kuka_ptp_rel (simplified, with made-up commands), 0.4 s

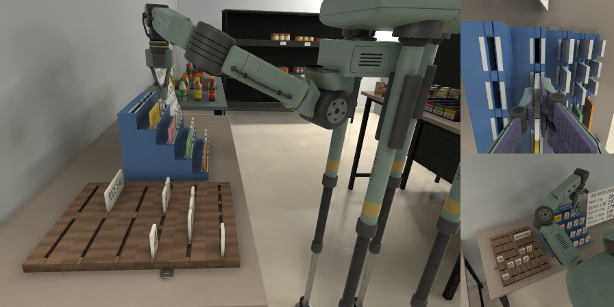R joints -20 114 82 84 67 100 23, 712 -230 197, 0 0 -100, -100 0 0, 5. Torso joints 597. Base. Camera 540 790 400, -6 -92 -38, -100 6 3

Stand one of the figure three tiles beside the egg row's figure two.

PTP_REL {A1 -0.38, A2 -0.93, A3 0.69, A4 1.42, A5 0.72, A6 -1.22, A7 -0.53}
GRIP(0.0)
